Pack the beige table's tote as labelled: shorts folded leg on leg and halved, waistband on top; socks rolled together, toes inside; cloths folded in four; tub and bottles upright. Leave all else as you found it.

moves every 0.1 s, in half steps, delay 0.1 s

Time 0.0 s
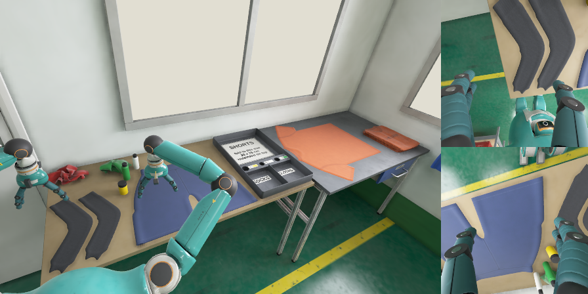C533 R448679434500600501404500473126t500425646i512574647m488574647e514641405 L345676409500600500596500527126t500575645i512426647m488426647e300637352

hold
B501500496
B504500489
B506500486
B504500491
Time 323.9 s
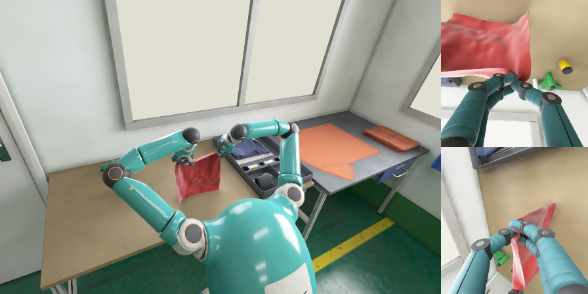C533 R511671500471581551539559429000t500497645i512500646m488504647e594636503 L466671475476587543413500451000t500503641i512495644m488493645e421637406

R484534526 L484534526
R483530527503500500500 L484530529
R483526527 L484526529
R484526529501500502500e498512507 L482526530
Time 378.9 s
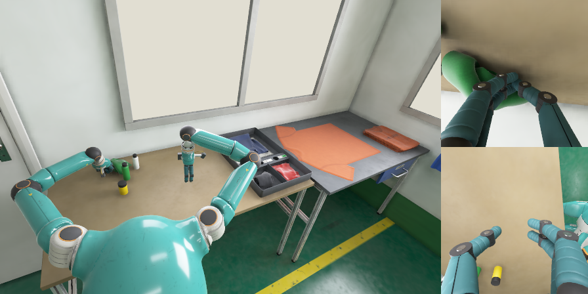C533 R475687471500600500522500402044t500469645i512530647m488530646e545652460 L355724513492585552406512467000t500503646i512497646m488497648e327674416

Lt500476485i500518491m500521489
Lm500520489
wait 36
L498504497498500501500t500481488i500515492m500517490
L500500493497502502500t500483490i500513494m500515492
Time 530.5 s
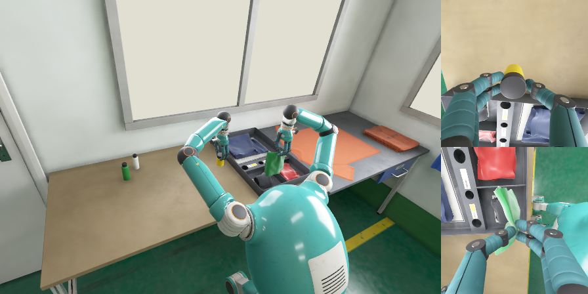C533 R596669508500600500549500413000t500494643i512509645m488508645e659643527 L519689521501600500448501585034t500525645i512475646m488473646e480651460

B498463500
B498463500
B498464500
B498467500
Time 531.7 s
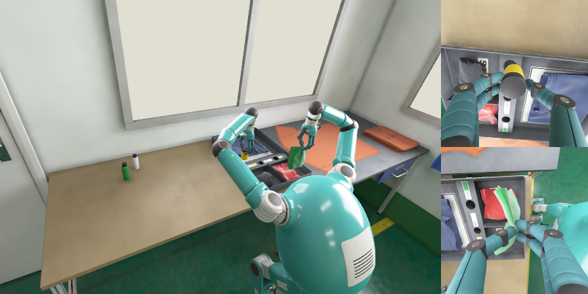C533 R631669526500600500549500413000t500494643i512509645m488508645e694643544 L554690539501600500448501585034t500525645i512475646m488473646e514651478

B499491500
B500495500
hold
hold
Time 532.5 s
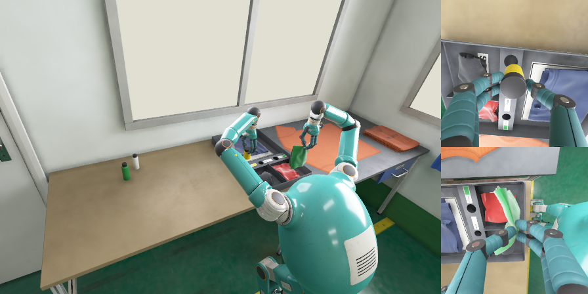C533 R632669527500600500549500413000t500494643i512509645m488508645e696643546 L555690540501600500448501585034t500525645i512475646m488473646e517651479

hold
hold
hold
hold
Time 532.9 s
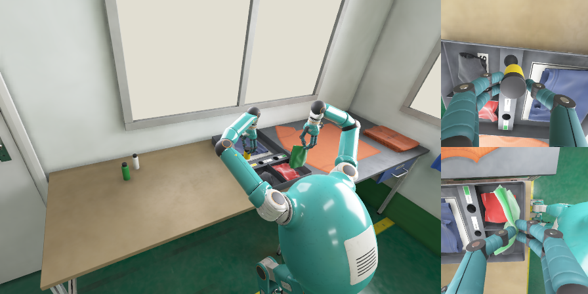C533 R632669527500600500549500413000t500494643i512509645m488508645e696643546 L555690540501600500448501585034t500525645i512475646m488473646e517651479

hold
hold
hold
hold
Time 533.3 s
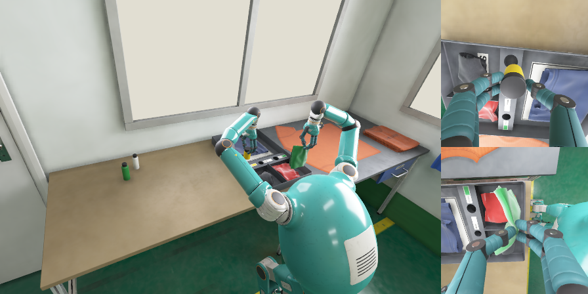C533 R632669527500600500549500413000t500494643i512509645m488508645e696643546 L555690540501600500448501585034t500525645i512475646m488473646e517651479

Lt500488497i500509498m500510498
hold
hold
hold
hold
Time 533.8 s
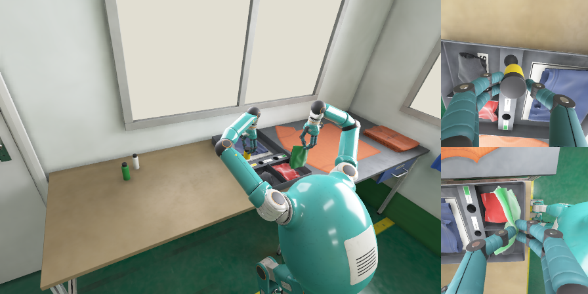C533 R632669527500600500549500413000t500494643i512509645m488508645e696643546 L555690540501600500448501585034t500525645i512475646m488473647e517651479

hold
hold
R500506497
R501514494
R503524490
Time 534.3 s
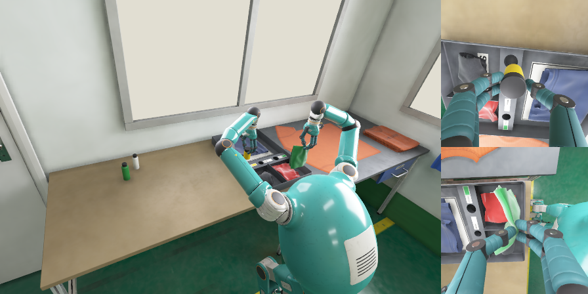C533 R632670526500600500548500413000t500494643i512509645m488508645e696644546 L555690540501600500448501585034t500525645i512475646m488473647e517651479

R502530489
R502532489
R500532490498502501500
R502532493
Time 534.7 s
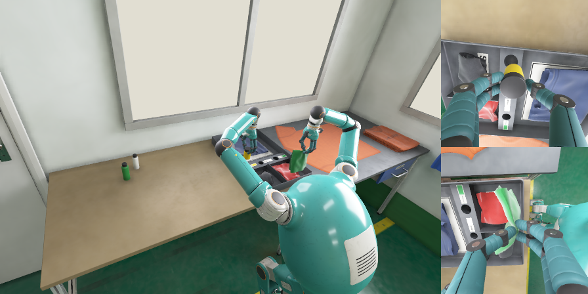C533 R633676524500600501548500412000t500494643i512509645m488508645e698646546 L555690540501600500448501585034t500525645i512475646m488473647e517651479

R502532496
R500534497
R500534500
R498534501
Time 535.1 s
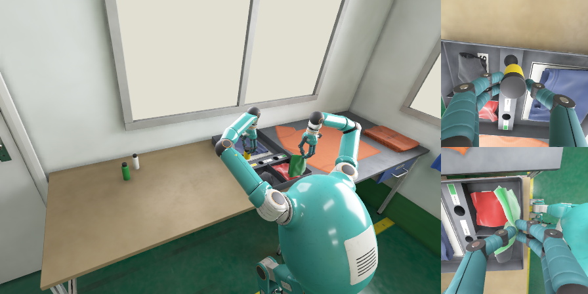C533 R633685523500600500548500412000t500494643i512509645m488508645e700649546 L555690540501600500448501585034t500525645i512475646m488473647e517651479

R498534501
R496532505496500498500e503506500
R494528512492500496500
R489524518492500496500
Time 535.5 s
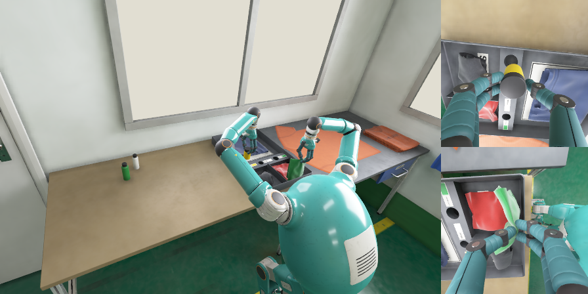C533 R632692524501600497548497412000t500494643i512509645m488508645e701651547 L555690540501600500448501585034t500525645i512475646m488473647e517651479

R485520523491500494500
R484518526491500494500
R484518526492500496500
R486518525492500496500
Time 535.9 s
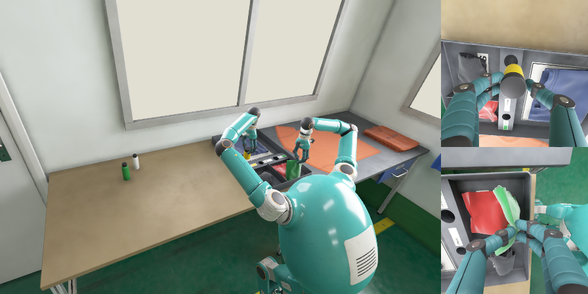C533 R629696530505599490548489413000t500494642i512509645m488508645e697654550 L555690540501600500448501585034t500525645i512475646m488473647e517651479

R486520525491500494500
R486520525491500494500
R485520523491500494500
R485520523491500494500
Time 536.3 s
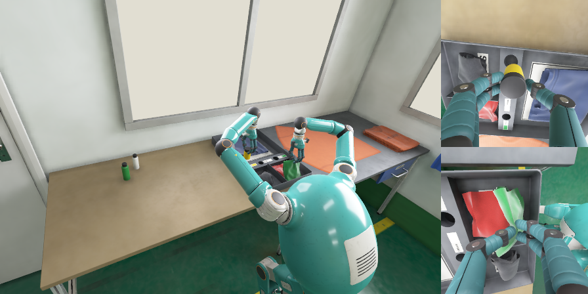C533 R626700535510598482547480414000t500494642i512509645m488508645e693657552 L555690540501600500448501585034t500525645i512475646m488473647e517651479

R485520523492500496500
R489514518495500496500
R495510511496500498500
R498504504
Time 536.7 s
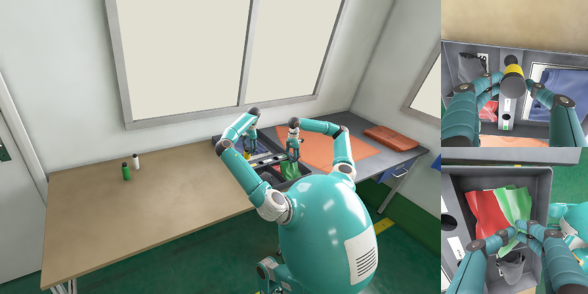C533 R624704539513597478546475415000t500494642i512509645m488508645e690660554 L555690540501600500448501585034t500525645i512475646m488473647e517651479

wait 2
R500500500
hold
R500498500
R502492496503500500500
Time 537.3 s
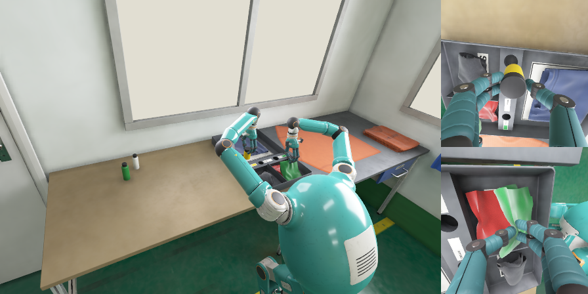C533 R623704539512597477546474415000t500494642i512509645m488508645e690660554 L555690540501600500448501585034t500525645i512475646m488473647e517651479

R506484491504500502500
R509472486508500504500e515476489
R511464482509500506500e513474488
R512464479511500505500
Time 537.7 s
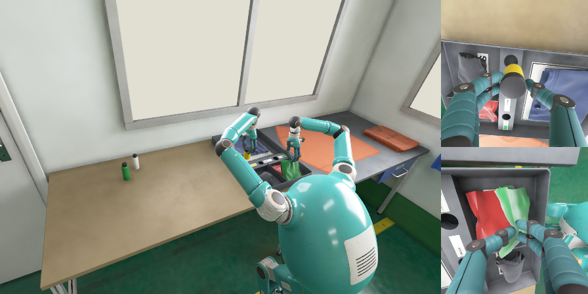C533 R625698536510598483547480414000t500494642i512509645m488508645e692656552 L555690540501600500448501585034t500525645i512475646m488473647e517651479

R513464478511500505500
R513464478509500506500
R513464478509500506500
R512462479509500506500
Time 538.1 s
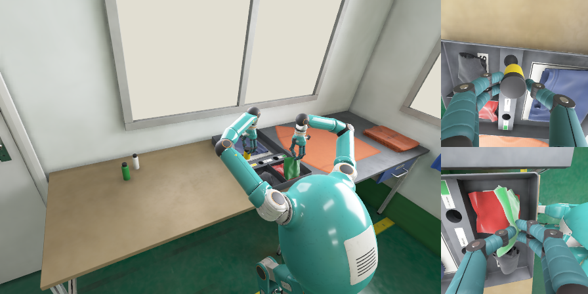C533 R627691532506599490547488413000t500494642i512509645m488508645e695652550 L555690540501600500448501585034t500525645i512475646m488473647e517651479

R512462479509500506500
R512464479508500504500
R511464482507500502500
R511462482508500504500
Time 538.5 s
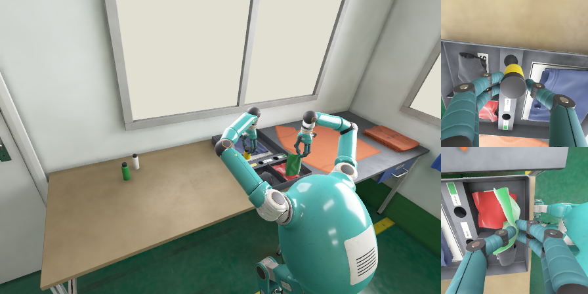C533 R630683528502600497548496412000t500494642i512509645m488508645e697649548 L555690540501600500448501585034t500525645i512475646m488473647e517651479

R512464479508500504500e506478488
R516472474508500504500e512478486
R519480469508500504500
R521488465
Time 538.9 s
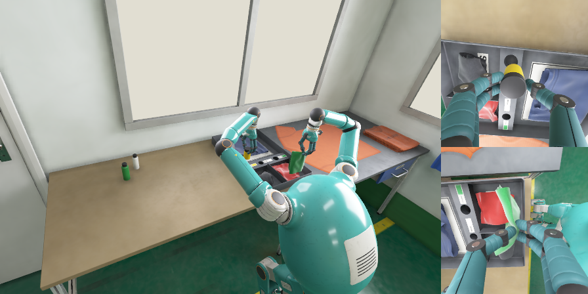C533 R633675521498600504548505412000t500494642i512509645m488508645e699644545 L555689540501600500448501585034t500525645i512475646m488473647e517651479

R521498465
R522502462
R520504463
R518512470497500500500
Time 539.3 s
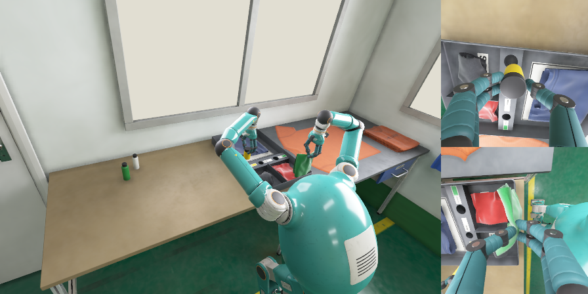C533 R638675514498600505548505412000t500494642i512509645m488508645e701643543 L555690540501600500448501585034t500525645i512475646m488473647e517651479

R513524478496500498500
R508534487495500496500
R504538495493500498500
R502530499
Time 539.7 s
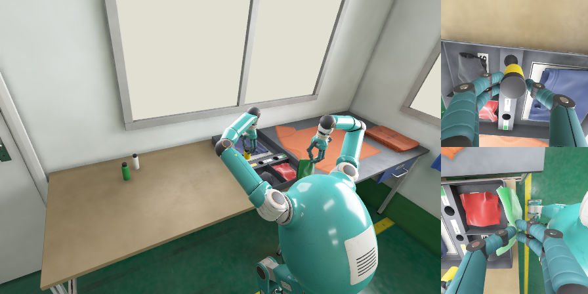C533 R640681510500600502548502412000t500494642i512509645m488508645e703645543 L555690540501600500448501585034t500525645i512475646m488473647e517651479

R500520500497500500500
R500508500499500498500
R500502500e502496496
hold
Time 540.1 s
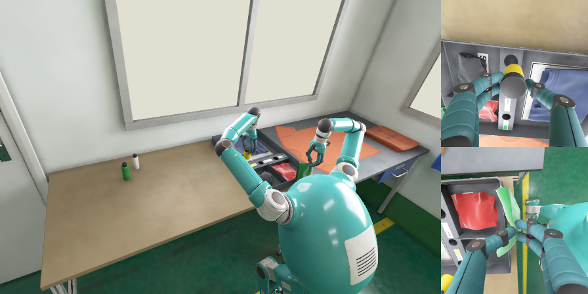C533 R640685510500600500548500412000t500494642i512509645m488508645e704645543 L555690540501600500448501585034t500525645i512475646m488473647e517651479

hold
hold
hold
hold
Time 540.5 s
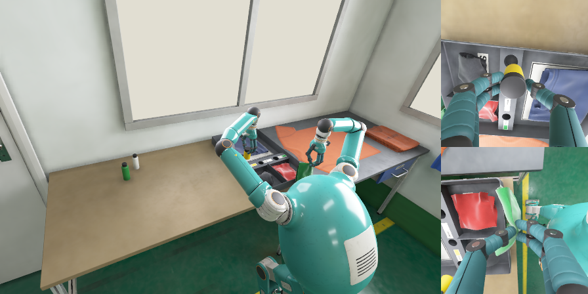C533 R640685510500600500548500412000t500494642i512509645m488508645e704645543 L555689540501600500448501585034t500525645i512475646m488473647e517651479

hold
hold
hold
hold
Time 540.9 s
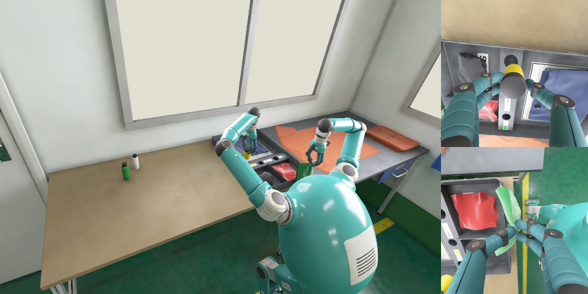C533 R640685510500600500548500412000t500494642i512509645m488508645e704645543 L555690540501600500448501585034t500525645i512475646m488473647e517651479

hold
hold
L499504496
L499510491
L496516488
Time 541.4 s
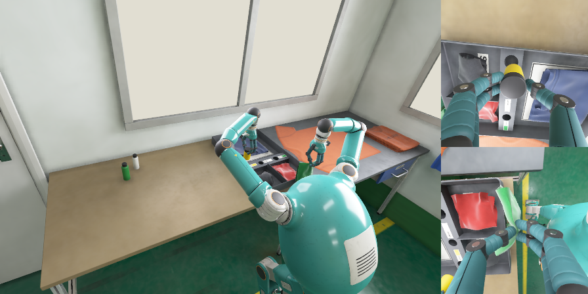C533 R640685510500600500548500412000t500494642i512509645m488508645e704645543 L555691539501600500448501585034t500525645i512475646m488473647e516651478

L495522486
L495524486
L497526490
L498528494
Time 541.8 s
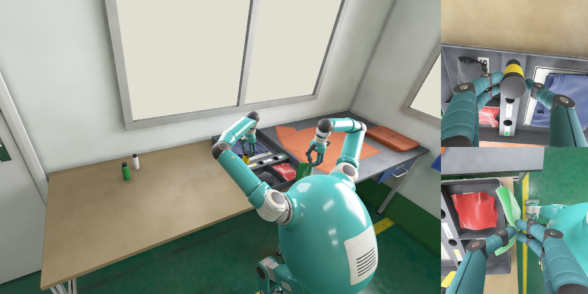C533 R640685510500600500548500412000t500494642i512509645m488508645e704645543 L554697536501600500448500585034t500525645i512475646m488473647e512654476

L499528498501500502500
L500528500
L500528500
L500520500
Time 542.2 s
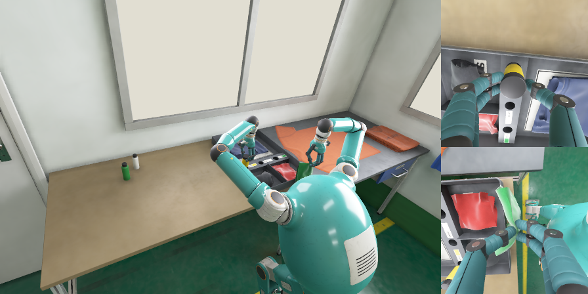C533 R640685510500600500548500412000t500494642i512509645m488508645e704645543 L554703536500600500448500585034t500525645i512475646m488473647e511657476

L500512500
L500506500
hold
hold
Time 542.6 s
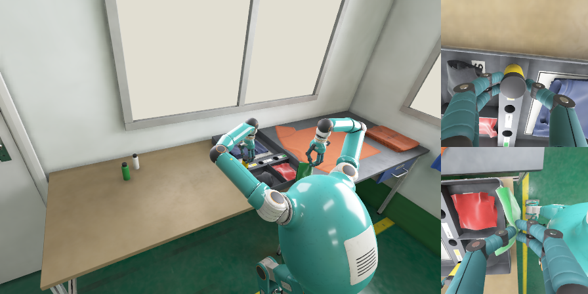C533 R640685510500600500548500412000t500494642i512509645m488508645e704645543 L554704536500600500448500585034t500525645i512475646m488473647e511658476

L500502500
L500506500
L503508500
L503508500
L500510500
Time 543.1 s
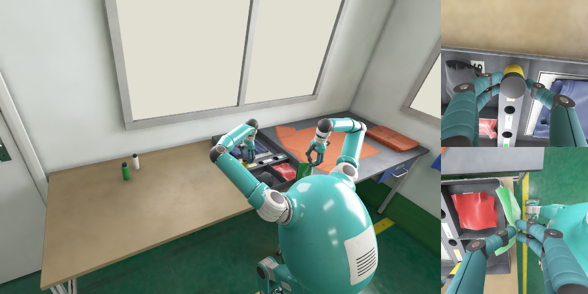C533 R640685510500600500548500412000t500494642i512509645m488508645e704645543 L554706536500600500448500585034t500525645i512475646m488473647e511659476

L500510500
L500508500
L500508500
L500508500
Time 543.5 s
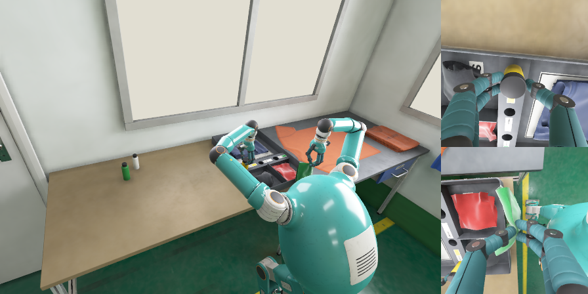C533 R640685510500600500548500412000t500494642i512509645m488508645e704645543 L554708536500600500448500585034t500525645i512475646m488473647e510660476

L500508500
L500510500
L500510500
L500508500
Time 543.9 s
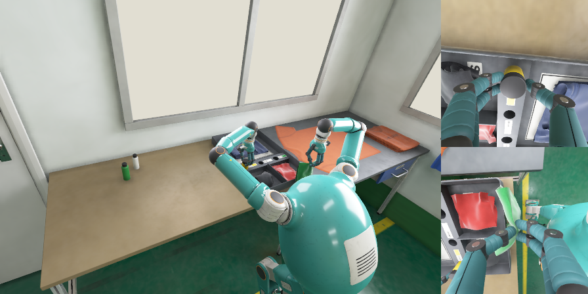C533 R640685510500600500548500412000t500494642i512509645m488508645e704645543 L554710536500600500448500585034t500525645i512475646m488473647e510661476

L500508500
L500508500
L500508500
L500508500
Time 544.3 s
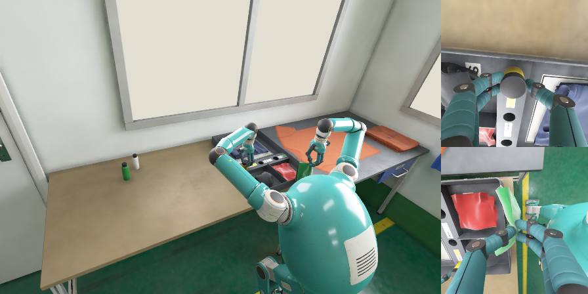C533 R640685510500600500548500412000t500494642i512509645m488508645e704645543 L554711536500600500448500585034t500525645i512475646m488473647e510662476

L500510500
L500510500
L500508500
L500506500
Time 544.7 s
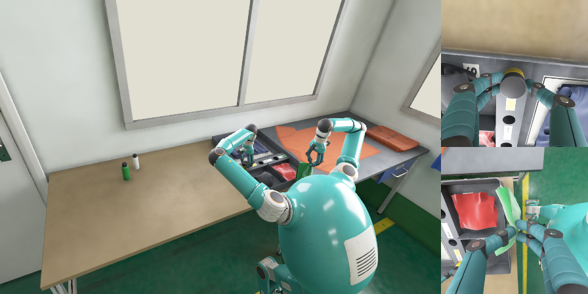C533 R640685510500600500548500412000t500494642i512509645m488508645e704645543 L554713536500600501448499585034t500525645i512475646m488473647e510662476

Lt500486495m500511497
L500500500t500485495i500510497m500512497
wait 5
Lt500489497i500508498m500509498
Lt500491497i500506498m500508498
Lt500496499i500503499m500504499
Lt500501500i500499500m500499500
Lt500501500i500498500m500498500
Lt500502500i500498500m500498500
hold
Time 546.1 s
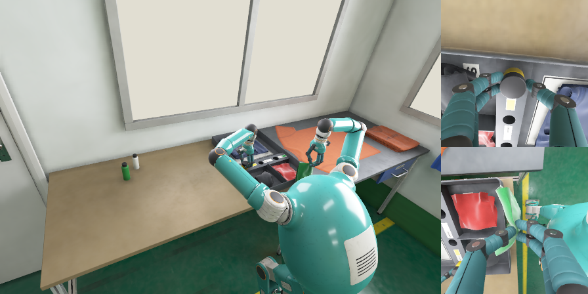C533 R640685510500600500548500412000t500494642i512509645m488508645e704645543 L554713536500600500448500585038t500527645i512472646m488471647e510662476

Li500499500m500499500
Lt500505500i500496500m500496500
Lt500505500m500497500
Lt500505500
hold
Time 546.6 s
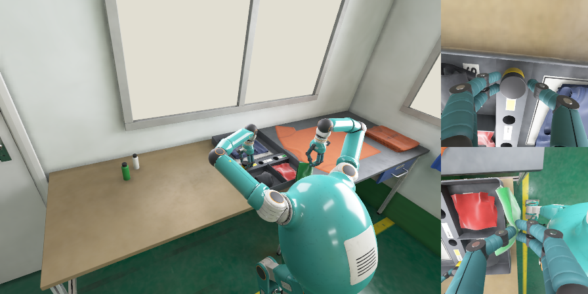C533 R640685510500600500548500412000t500494642i512509645m488508645e704645543 L554713536500600500448500585047t500532645i512469646m488468647e510662476

Lt500505500i500495500m500496500
hold
hold
hold
L500494500t500501500m500499500
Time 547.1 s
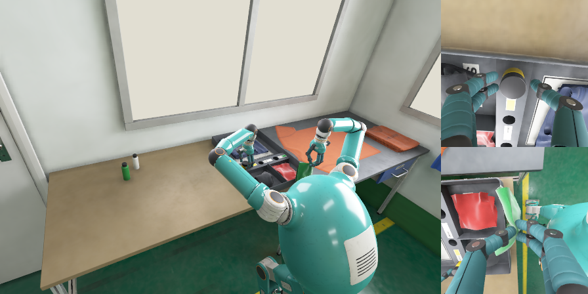C533 R640685510500600500548500412000t500494642i512509645m488508645e704645543 L554713536500600500448500585055t500536645i512465646m488465647e510662476

L500484500t500502500i500498500m500498500
L500478500
L500476500t500501500m500499500
L500484500
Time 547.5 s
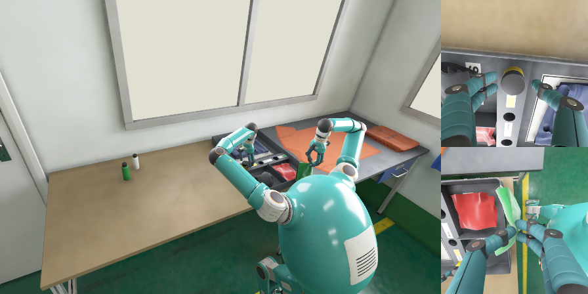C533 R640685510500600500548500412000t500494642i512509645m488508645e704645543 L554710536500600500448500585058t500538645i512463646m488463647e510660476

L500494500
hold
hold
R501492502 L503488500500502500500
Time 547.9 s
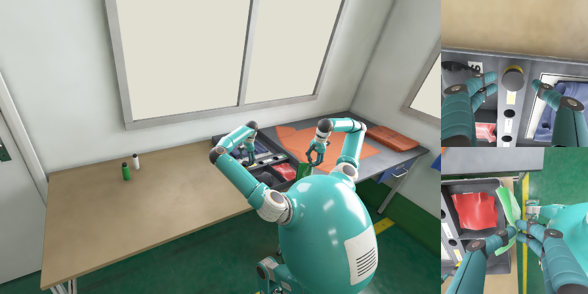C533 R640685510500600500548500412000t500494642i512509645m488508645e704645543 L554708536500600500448500585058t500538645i512463646m488463647e510660476

R505484504503500500500 L506474501500504500500t500499500i500500501m500501500
R509474506506500501500 L508460501500508500500m500501500
R511468509506500501500 L513450501500510500500
R511466512507500502500 L521448502500512500500i500501500
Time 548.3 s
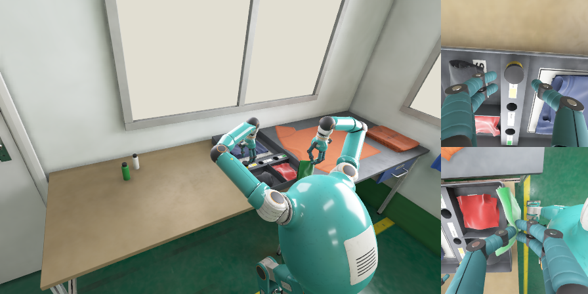C533 R642680511500600503548503412000t500494642i512509645m488508645e705644542 L556700536500600501452500588057t500537645i512463647m488464647e512656477

R512468513508500501500 L527454503500518500500
R516474518508500501500 L531468502500524500500t500496500i500503500m500503500
R519480523508502501500 L533482501500528500500t500498500i500503500m500502500
R522486526510504503500 L540490500500530500500t500495499i500504499m500504499
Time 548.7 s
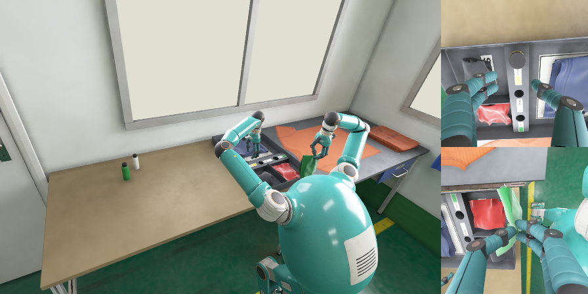C533 R645674515498600509547509412000t500494642i512509645m488508645e708644540 L563693537500600501468500595053t500535645i512465647m488465647e517653480

R523490528510504503500 L544492500500530500500t500499500i500503500m500502500
R521494529508504501500 L550494498500532500500t500497500m500502500
R520494530508504501500 L552494497500532500500t500499500i500502500e529486516
R520494530508504501500 L553494498500530500500t500496500i500503500m500503500e531484515
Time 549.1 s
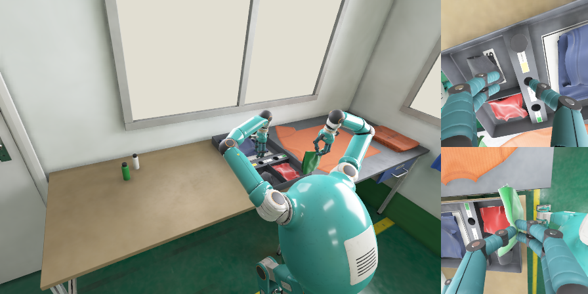C533 R650672522497599516544515412000t500494642i512509645m488508645e714647536 L573691536500600500492500600048t500533645i512467647m488468646e523651484

R521496532510504503500 L556494499500530500500t500499500i500502500m500502500e532490516
R521496532508504504500 L558496497500532500500t500497500i500503500m500503500
R521496532507504502500 L556498496500530500500t500499500
R519498533507504502500 L554498495500530500500t500497500i500502500m500502500
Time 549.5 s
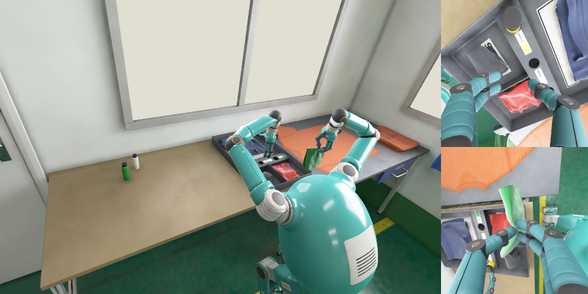C533 R655671529496598521541521411000t500494642i512509645m488508645e721650532 L586690535500600500515500599043t500530645i512470647m488470646e531650488

R516498533508502501500 L551498495500530500500t500499500
R518498531507502500500 L548500495500530500500t500497500i500503500m500502500
R518498531506504501500 L544502495500532500500t500499500i500502500
R516498533507504502500 L542502497499532498500t500497500i500503500m500502500
